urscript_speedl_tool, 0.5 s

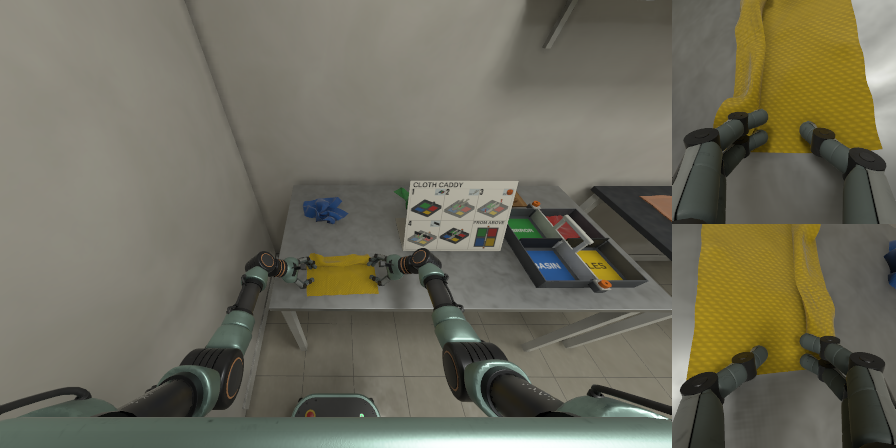R 143 781 442, -59 75 30, 0 -37 93, 32, tips 0 -25 145, 12 24 147, -12 24 147. L -97 785 432, 59 75 30, 0 37 -93, 31, tips 0 24 146, 12 -24 147, -12 -24 147. Base. Head 0 49. Camera 1610, 0 75 66, 100 0 0

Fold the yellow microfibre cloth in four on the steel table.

speedl(in_tool([-0.001, -0.007, 0.003, 0.00, 0.00, 0.00]), a=5) # right
rq_move(190) # right
set_thumb([0.000, 0.000, 0.000]) # right
set_index([0.000, 0.000, 0.000]) # right
set_middle([0.000, 0.000, 0.000]) # right
speedl(in_tool([0.000, 0.004, 0.000, 0.00, 0.00, 0.00]), a=5) # left
rq_move(189) # left
set_thumb([0.000, 0.003, 0.001]) # left
set_index([0.000, 0.000, 0.000]) # left
set_middle([0.000, 0.000, 0.000]) # left
set_base([0.000, 0.000, 0.000])
set_head([0.00, 0.00])
